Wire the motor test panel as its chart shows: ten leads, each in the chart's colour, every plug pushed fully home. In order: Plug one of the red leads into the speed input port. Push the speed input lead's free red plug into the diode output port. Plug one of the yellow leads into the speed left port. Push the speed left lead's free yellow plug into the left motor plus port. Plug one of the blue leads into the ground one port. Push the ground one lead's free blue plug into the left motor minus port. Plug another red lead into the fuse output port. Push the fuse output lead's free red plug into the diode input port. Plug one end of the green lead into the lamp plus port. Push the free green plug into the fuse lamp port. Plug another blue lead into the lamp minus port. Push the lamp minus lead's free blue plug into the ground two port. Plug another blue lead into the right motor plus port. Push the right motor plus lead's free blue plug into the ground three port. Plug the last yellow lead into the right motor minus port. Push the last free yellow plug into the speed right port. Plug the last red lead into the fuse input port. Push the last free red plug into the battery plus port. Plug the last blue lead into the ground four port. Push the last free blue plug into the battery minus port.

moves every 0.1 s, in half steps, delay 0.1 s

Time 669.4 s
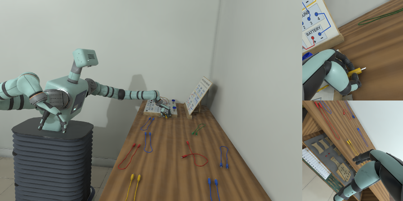C514 R406590465498599485600501492081t513490603i518589604m503590605e320574492 L539636677506595470402500479001t514472589i516453591m505464560e444603711

Lt504479488i504519486
Lt503483491i503516489m500500497
Lt503488494i503513492
L497490501t503491495i502511493m500500497
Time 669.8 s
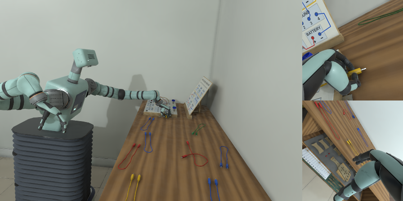C514 R406590465498599485600501492081t513490603i518589604m503590605e320574492 L539636677506595470402500479001t514471590i516453592m505464557e444603711

L499472502
L500448506500502500500t502491496m500499498
L499420513503504499500
L499402525510508502500
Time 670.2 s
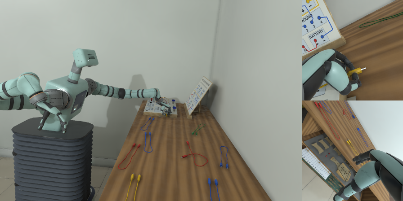C514 R406590465498599485600501492081t513490603i518589604m503590605e320574492 L539630677506595470402500480001t515472590i516453592m506463554e444601712

L502400539522518504500
L506410552533526504500
L508426559538528502500t502487494i502513491
L506442562539528500500t503485492i503515489
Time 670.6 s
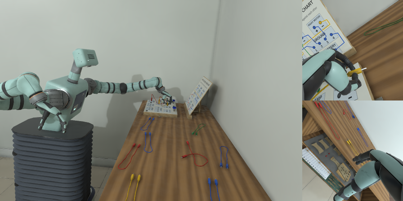C514 R406590465498599485600501492081t513490603i518589604m503590605e320574492 L540610686501599485400500492001t514472590i516453592m506463553e448589710

L504458563537528497500t503483491i503517488
L503470559536526496500t504481489i504518486
L502482546527520497500t504479487i505520484
L501490530518514498500i505520483
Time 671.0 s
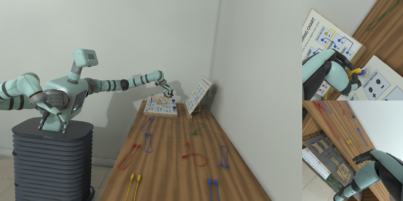C514 R406590465498599485600501492081t513490603i518589604m503590605e320574492 L541601700502599513401500514001t515472590i516453592m506463553e450582709

L499494513510506497500
Li505519484
L497498501t503483491i504516488m500499499
Lt503488494i503513491m500499498
